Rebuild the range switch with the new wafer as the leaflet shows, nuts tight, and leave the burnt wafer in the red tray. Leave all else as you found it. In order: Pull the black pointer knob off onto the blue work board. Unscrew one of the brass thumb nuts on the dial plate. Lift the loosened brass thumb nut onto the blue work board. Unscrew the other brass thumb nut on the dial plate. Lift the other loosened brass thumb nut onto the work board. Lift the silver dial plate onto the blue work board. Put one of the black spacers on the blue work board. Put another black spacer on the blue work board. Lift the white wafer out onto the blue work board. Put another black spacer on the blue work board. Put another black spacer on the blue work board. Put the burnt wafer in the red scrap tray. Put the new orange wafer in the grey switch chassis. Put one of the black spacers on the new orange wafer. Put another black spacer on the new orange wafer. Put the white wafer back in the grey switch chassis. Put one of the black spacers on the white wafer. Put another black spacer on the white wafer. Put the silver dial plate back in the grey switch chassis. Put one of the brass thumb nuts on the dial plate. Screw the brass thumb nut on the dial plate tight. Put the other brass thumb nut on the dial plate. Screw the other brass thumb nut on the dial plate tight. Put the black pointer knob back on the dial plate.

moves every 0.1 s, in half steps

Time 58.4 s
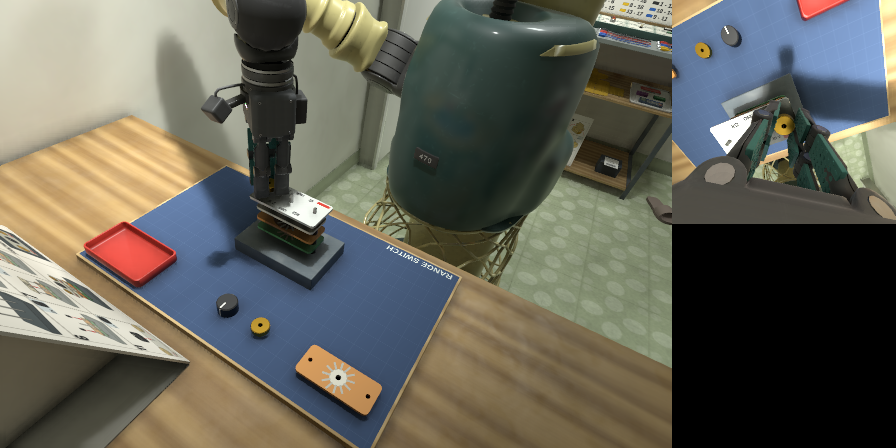C540 R482587378500600500457499590022e429521485

R501496498500396500500
R501496498500398500500e484536491
R501496498500396500500
R501496498500396500500e486534490
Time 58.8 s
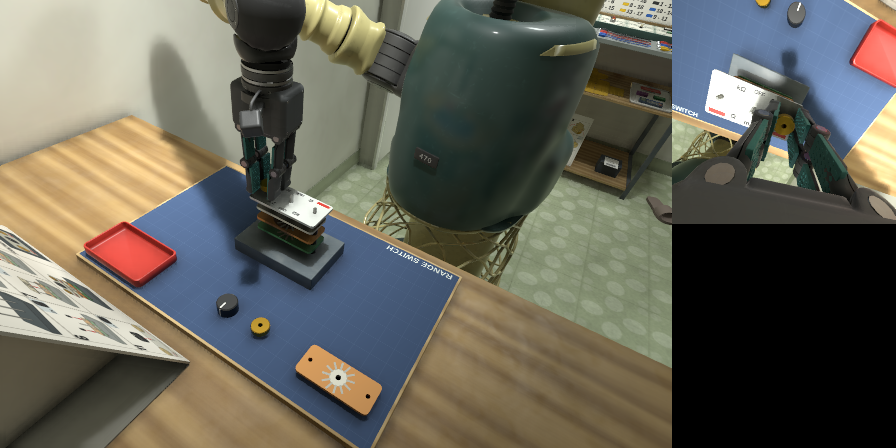C540 R482587378500600501405500533022e425530484

R501496498500396500500
R502496499500420500500e493524489
R502496499500462500500
hold
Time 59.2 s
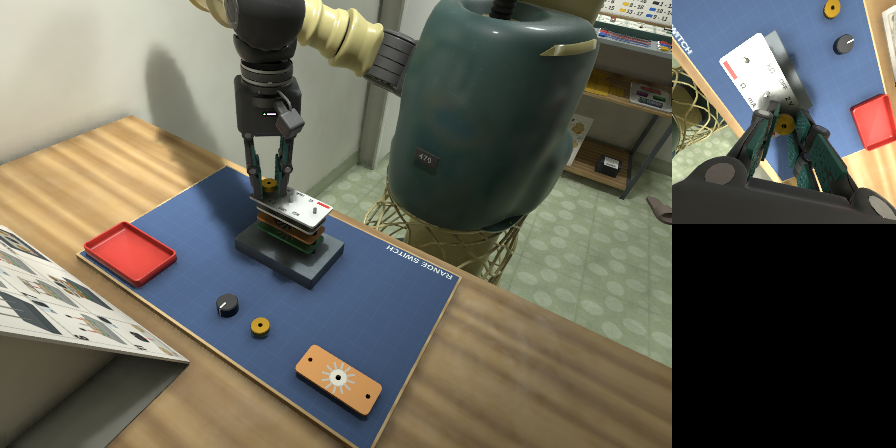C540 R482587378500600501402500478022e423535482

hold
R502496499500500500515
R502496499500500500511
hold
